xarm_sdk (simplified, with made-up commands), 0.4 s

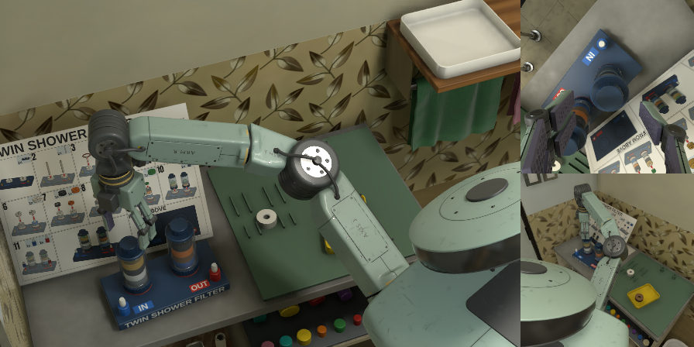R 750 251 193, 0 0 -100, 92 40 0, 74. Base. Camera -268 741 1443, 55 -44 -71, -66 -75 -3
arm.set_servo_cartesian([750.3, 251.4, 193.4, 179.8, -0.2, 113.4])
arm.set_gripper_position(522)
base.move(0.0, 0.0, 0.0)

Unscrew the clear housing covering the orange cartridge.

arm.set_servo_cartesian([733.1, 187.7, 189.8, 179.7, -0.2, 105.6])
base.move(-0.1, 0.0, 0.0)
